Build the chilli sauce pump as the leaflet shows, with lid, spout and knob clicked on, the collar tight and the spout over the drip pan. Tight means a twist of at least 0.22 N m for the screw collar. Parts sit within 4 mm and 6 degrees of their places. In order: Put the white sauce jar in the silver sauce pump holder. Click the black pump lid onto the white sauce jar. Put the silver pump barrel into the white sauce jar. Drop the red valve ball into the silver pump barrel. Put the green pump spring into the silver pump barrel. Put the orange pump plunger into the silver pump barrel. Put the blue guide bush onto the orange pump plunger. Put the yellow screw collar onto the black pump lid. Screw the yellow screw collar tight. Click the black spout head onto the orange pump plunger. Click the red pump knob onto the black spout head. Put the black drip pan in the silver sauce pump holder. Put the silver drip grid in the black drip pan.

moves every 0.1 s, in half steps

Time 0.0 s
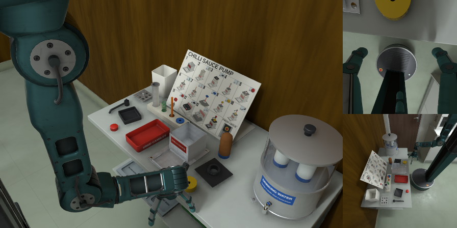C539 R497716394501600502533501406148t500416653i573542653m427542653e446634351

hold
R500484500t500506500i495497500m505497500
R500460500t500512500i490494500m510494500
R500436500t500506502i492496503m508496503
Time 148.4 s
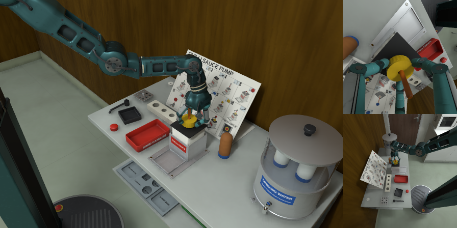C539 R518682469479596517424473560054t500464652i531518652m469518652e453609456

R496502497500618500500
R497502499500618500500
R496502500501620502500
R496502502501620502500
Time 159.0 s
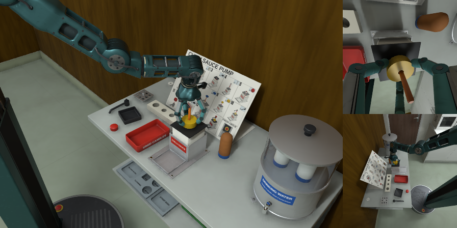C539 R517684470503596474512473404055t500465652i531518651m469518652e455607456

R505502497499618498500
R504502496500620500500
R504502496500618500500
R502502495500618500500
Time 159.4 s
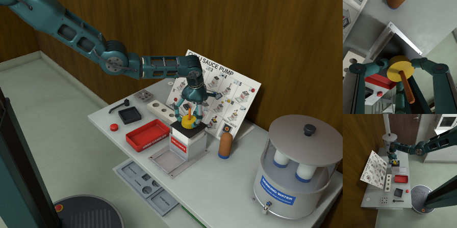C539 R518684469483596480436473428055t500465652i531518651m469518652e454608455

R502500495500616500500
R501500497500582500500
hold
R500500500500506500500
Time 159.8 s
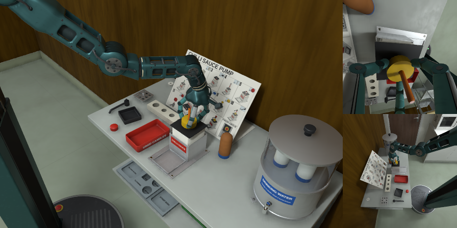C539 R518684469476597490410474464055t500465652i531518651m469518652e453609456

hold
Rt500513496i485491495m516490494
Rt500505499i493496498m507496498
Rt500499500i500500501m499500500
Rt500499500i501500500
Rt500498500i501501500m499501500
Rt500498500i502501500m499501500
Rt500496500i504502500m496502500
Rt500495500i504503500m496502500
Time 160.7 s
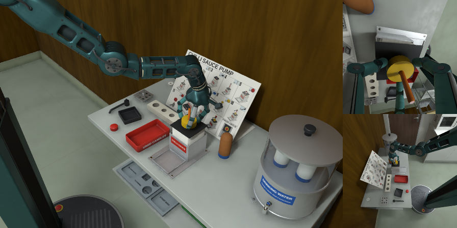C539 R518684469476596490410474464064t500460652i534520652m465520652e453609456

hold
hold
R500500500500498500500
R498500501500468500500i501500501
R496498502500428500500
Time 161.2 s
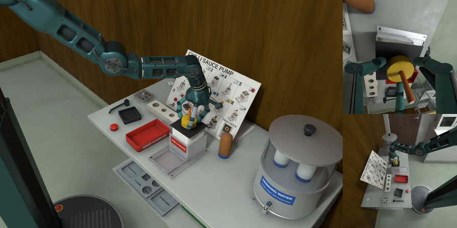C539 R518684469476596488414474457069t500457652i537521652m463521652e453609456

R496498502500402500500
R497500504500398500500
R498500501500396500500
R498500501500396500500
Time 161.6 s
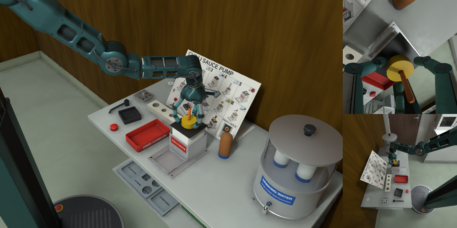C539 R517684469487596476454473415070t500457652i538522653m463521652e454608456

R497500499500396500500
R496500500500398500500
R496500497500396500500
R497500499500400500500
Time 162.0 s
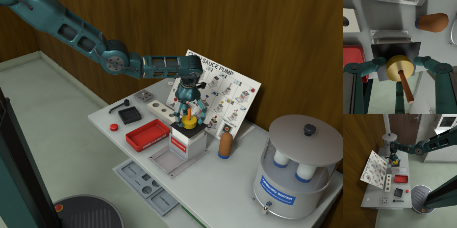C539 R517684469507596474524473407070t500457652i538522653m463521652e455607456

R499500498500430500500
R500500500500470500500
hold
Rt500500501
Rt500501501i498499500m501499501
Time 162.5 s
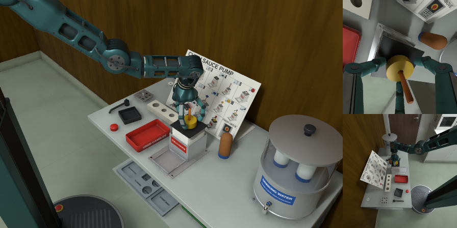C539 R517684469517596479559473424070t500457652i537522653m463521652e455607456

Rt500504501i495497500m504498501
R500500500500500500500t500505500m504498500
Rt500506500i495497500m505497500
Rt500503499i497498499m503498499
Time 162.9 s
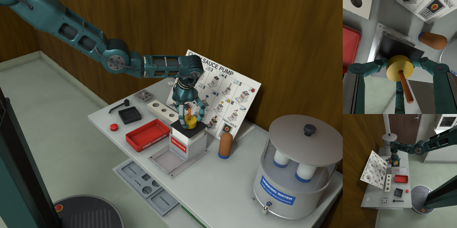C539 R517684469517596479559473424059t500462653i533519653m467519653e455607456

Rt500507498i491495497m509495497
Rt500513496i484491494m516491494
Rt500517495i479488492m520488493
R500498500500502500500m519489493
R502500499500530500500
R503500501500566500500
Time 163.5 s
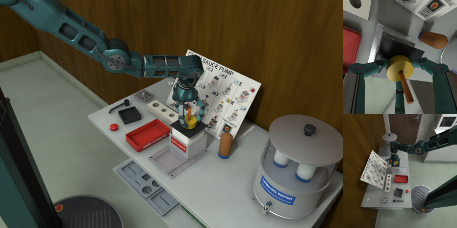C539 R517684469515596478553473420055t500464652i531518652m470517652e455606456

R503500501500588500500
R504500500500594500500
R504500500500596500500
R504500498499594498500
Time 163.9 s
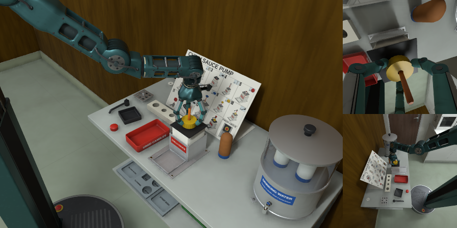C539 R517684469497596473494473404055t500464652i531518652m470517652e455607456

R504500498501564497500
R502500495501530497500i481489493m516490494
hold
hold
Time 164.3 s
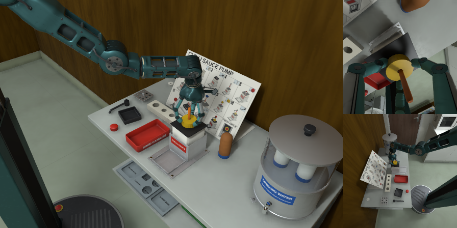C539 R517684470491597476468474409054t500462652i531518652m472516651e454608455

R504502496497504499500t500515495i484490494m512492495
Rt500506498i493496498m505497498
Rt500499500i500500501m499500500
Rt500499500i501501500
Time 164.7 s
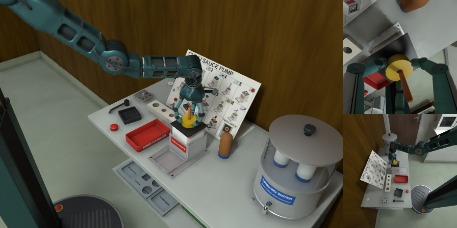C539 R517684470491596475468474409056t500460652i531518652m471517651e454608456

Rt500499500i502501500m499500500
Rt500499500i503502500m499500500
Rt500497500i505503500m497502500
Rt500496500i505503500m494504500
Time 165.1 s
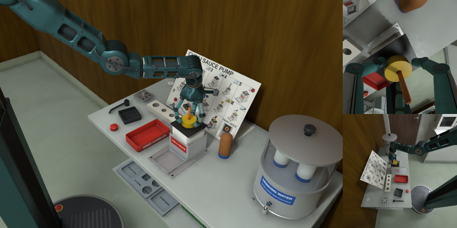C539 R518684469491596475466473410062t500458652i534519652m468518652e454608455

Rm493504500
Rt500496500m496502500
R500500500
R500476500m500500501
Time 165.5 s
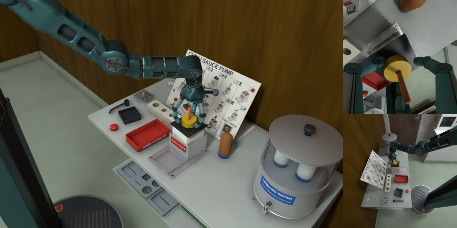C539 R518684469491596475466474410070t500456652i537521652m463522652e454608455

R498446501
R500426500t500502500
R498422501t500503500
R499424498
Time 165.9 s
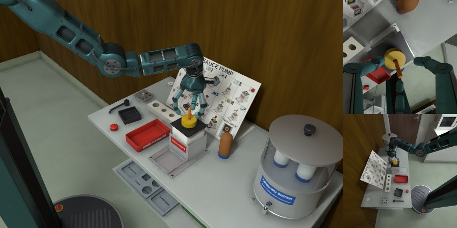C539 R518670469491596475466474410071t500455652i537521652m463522653e452610455

R500426500
R502448499
hold
hold
